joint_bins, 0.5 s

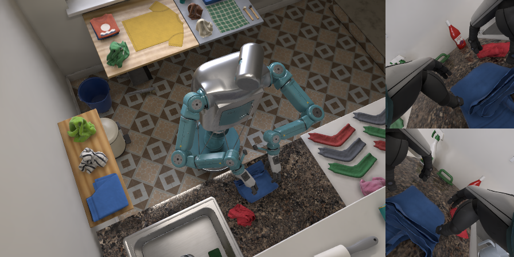R joints 53 34 -43 119 33 -82 45, 531 -117 1020, 17 16 -97, 96 21 21, 67, tips 15 6 124, 21 88 125, 4 88 125. L joints 85 22 -83 112 32 -87 88, 522 12 1021, 21 -12 -97, -98 2 -21, 68, tips 15 -6 124, 21 -88 125, 4 -88 125. Torso joints 319. Base. Camera 709 -567 2539, -36 18 -92, 39 92 3

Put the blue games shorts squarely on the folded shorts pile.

169 85 116 19 154 125 87 180 128 128 128 128 128 128 128 128 128 130 108 141 35 183 157 63 179 128 128 128 128 128 128 128 128 128 128 128 128 128
